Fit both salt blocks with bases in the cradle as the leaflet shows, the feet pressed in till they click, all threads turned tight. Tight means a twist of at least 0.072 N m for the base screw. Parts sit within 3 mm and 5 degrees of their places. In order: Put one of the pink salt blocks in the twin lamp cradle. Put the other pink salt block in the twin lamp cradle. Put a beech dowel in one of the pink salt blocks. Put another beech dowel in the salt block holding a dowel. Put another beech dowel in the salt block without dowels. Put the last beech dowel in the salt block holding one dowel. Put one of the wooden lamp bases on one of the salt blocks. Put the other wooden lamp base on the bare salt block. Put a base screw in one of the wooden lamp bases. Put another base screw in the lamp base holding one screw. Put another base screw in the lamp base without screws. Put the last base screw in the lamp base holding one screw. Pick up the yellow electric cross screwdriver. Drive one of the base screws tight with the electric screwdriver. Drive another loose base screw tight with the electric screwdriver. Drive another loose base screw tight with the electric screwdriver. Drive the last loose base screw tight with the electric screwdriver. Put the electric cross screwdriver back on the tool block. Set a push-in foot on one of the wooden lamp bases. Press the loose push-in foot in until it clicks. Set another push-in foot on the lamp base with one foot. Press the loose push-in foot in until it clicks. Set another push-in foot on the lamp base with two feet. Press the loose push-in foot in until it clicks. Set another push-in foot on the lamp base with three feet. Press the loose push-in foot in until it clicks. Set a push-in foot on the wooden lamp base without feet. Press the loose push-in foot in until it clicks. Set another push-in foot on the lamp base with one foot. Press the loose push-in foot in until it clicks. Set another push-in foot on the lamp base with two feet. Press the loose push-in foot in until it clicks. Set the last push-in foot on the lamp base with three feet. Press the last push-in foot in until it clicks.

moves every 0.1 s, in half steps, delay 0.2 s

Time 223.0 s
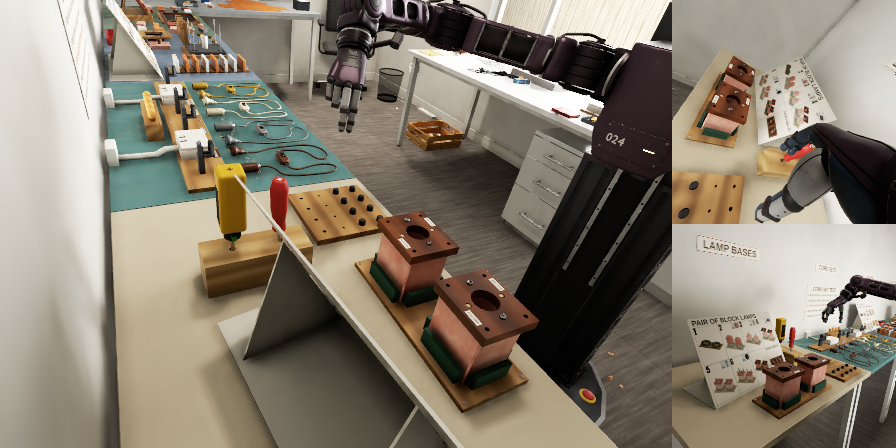C534 R511567430496600501488500401063t513503605i519577606m505580605r492534556l482533550e564532494

R525580582499520496500t500513500i500488500m500488500
R523584581499520496500t500504500i500499500m500499500
R521588575499520496500t501512498i499494499m500494498r500500498l500500499
R520594569499518498500t500500499i500498500m500498500r500499500l501500500
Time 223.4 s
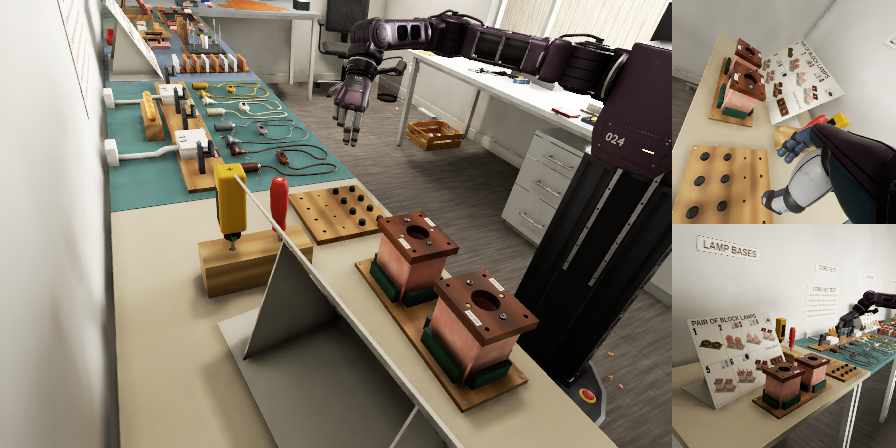C534 R516583447497600501476500403039t512514605i520565606m505565606r492534556l482533550e572539511

R519596559499516498500t501510498i500492499m500492499r500500499l500500499
R516598549499514498500t500498501i500498500m500498501r500500501l500500501
R511584530499510498500t500508499i500496499m500496499r500500499l500500499
R506564515t499496501i500501500m500501500r500500501l500500501
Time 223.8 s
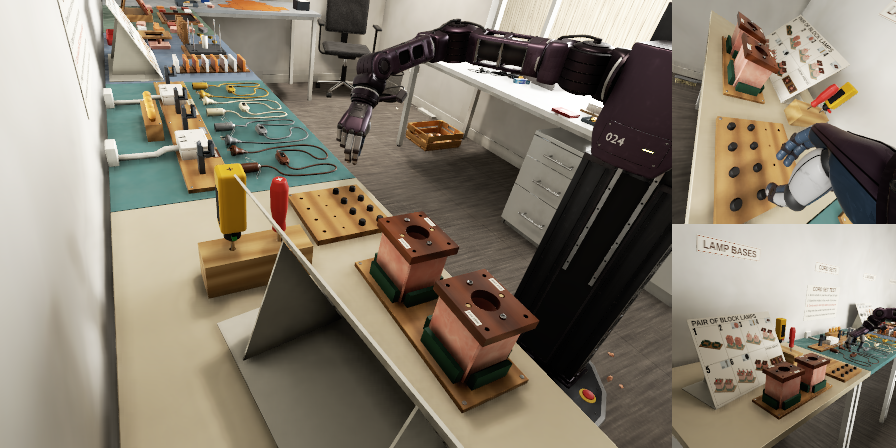C534 R520602461499600500464500407027t513521604i520560605m505561605r492534555l482533550e579544521

R503538503
Rt500495501i500502501
R501500498
hold
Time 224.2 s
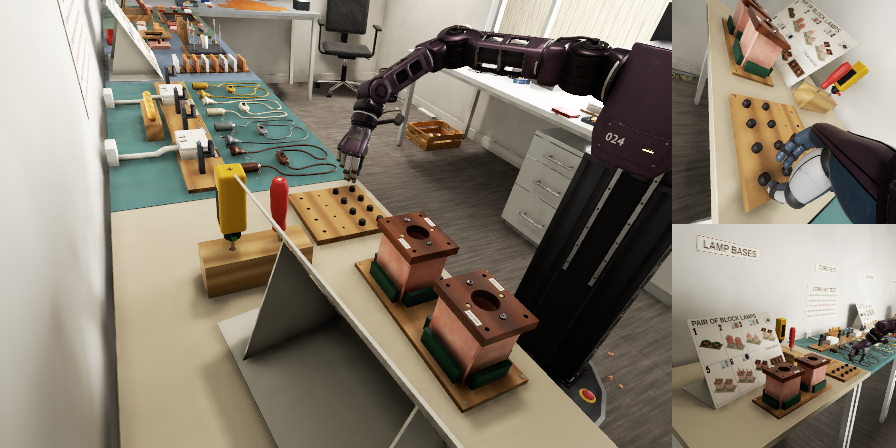C534 R521616466500600500460500408025t512521604i520559605m505559605r492534555l482533550e579547521

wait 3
R499498496
hold
hold
R502500499
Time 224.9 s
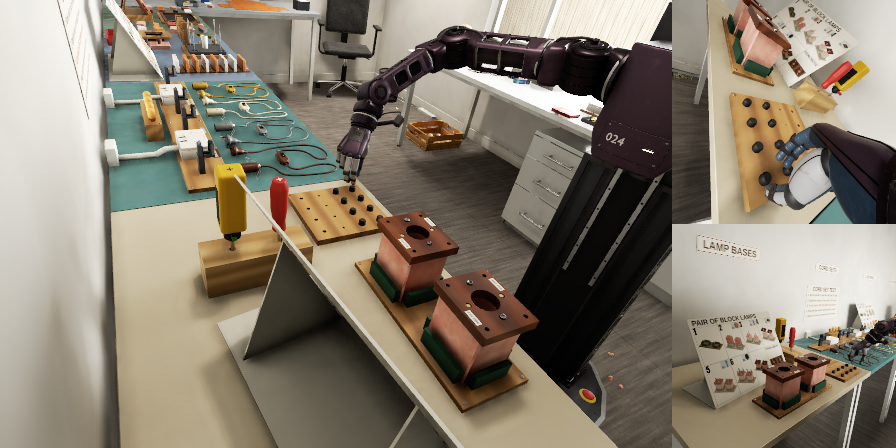C534 R521616465500600500460500408028t513519605i520560606m505559605r492534556l482533550e579547521

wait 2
R504514499500502500500e495498495
R504530499500504500500
R503536497
R504532499
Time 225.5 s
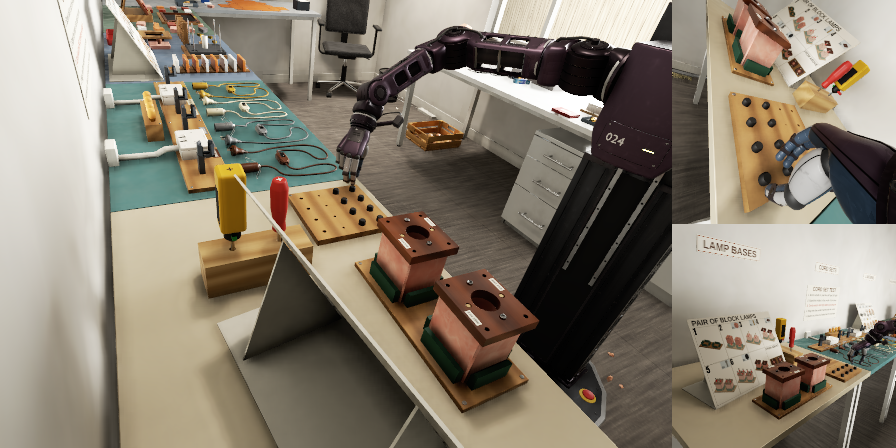C534 R521617465500600500460500409028t513519605i520560606m505559605r492534556l482533550e579547521

R502518499
hold
hold
Rt500506500i500494500m500496501
